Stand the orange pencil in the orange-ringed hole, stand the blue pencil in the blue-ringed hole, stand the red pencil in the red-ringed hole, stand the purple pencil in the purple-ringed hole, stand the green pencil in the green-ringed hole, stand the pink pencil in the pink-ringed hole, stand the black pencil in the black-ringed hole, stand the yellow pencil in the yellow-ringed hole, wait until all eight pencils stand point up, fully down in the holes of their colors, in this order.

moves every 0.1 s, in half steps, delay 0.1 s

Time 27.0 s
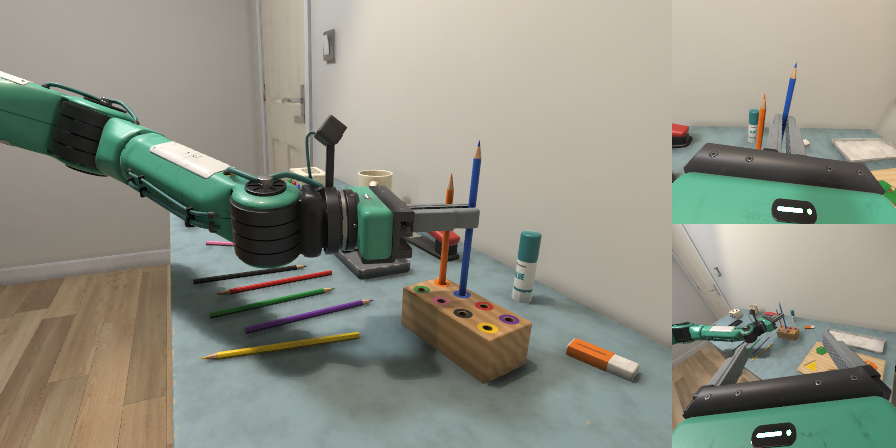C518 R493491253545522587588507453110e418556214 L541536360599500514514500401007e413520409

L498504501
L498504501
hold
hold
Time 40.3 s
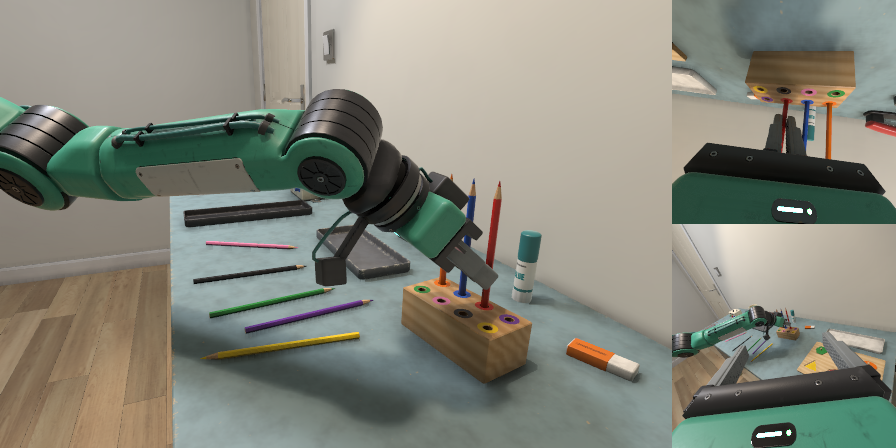C518 R493491253545522587588507453110e418556214 L543552353572566520473500596007e416523376

L498500501500500500514
L496498501500500500511
hold
hold
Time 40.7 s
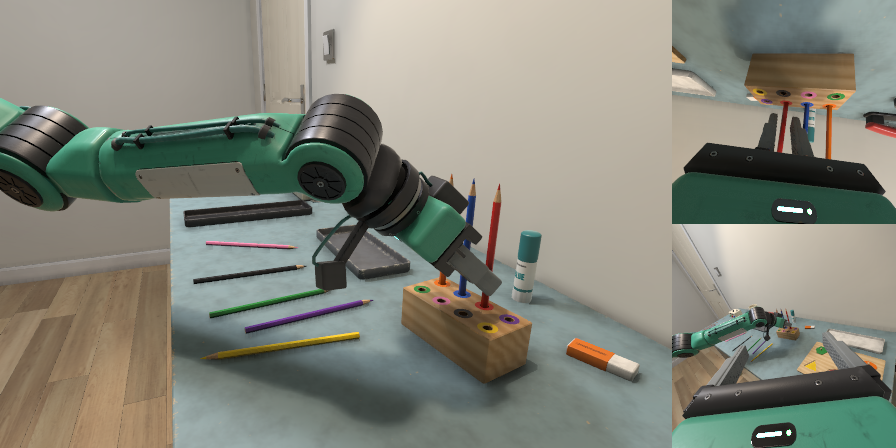C518 R493491253545522587588507453110e418556214 L543553353572566520473500596018e416523376

hold
hold
L498498501
hold
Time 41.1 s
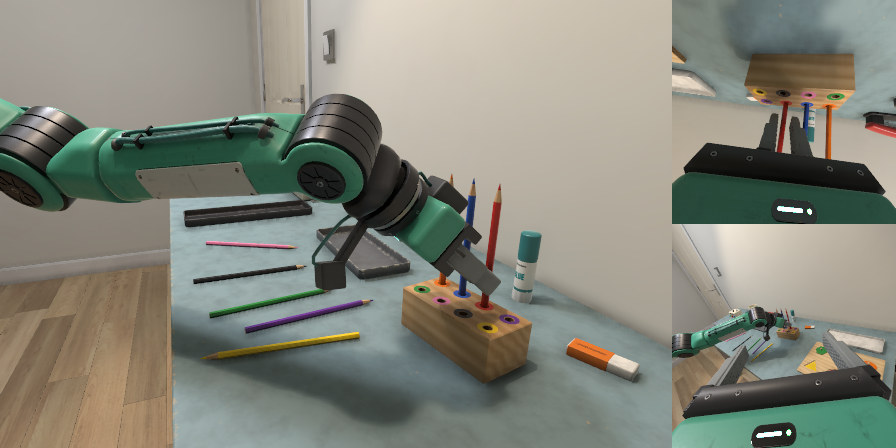C518 R493491253545522587588507453110e418556214 L543553353572566520473500596018e416524376

hold
hold
hold
hold
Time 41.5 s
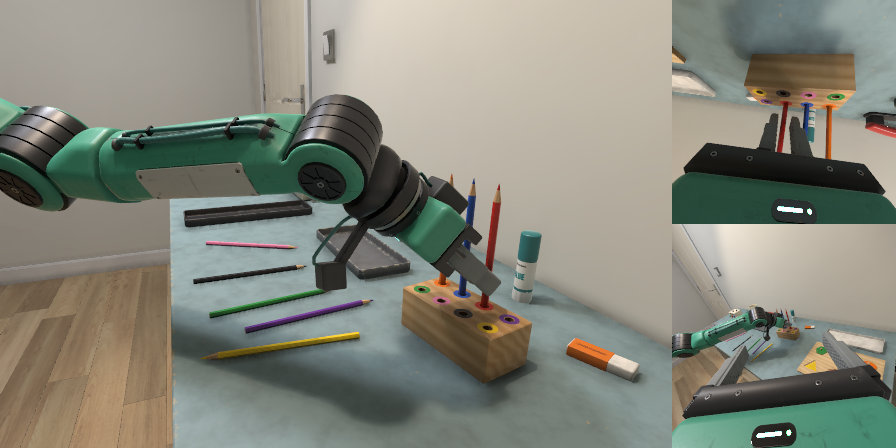C518 R493491253545522587588507453110e418556214 L543553353572566520473500596018e416523376

hold
hold
L484496498
L470496496503504503500
L455498496513516512500
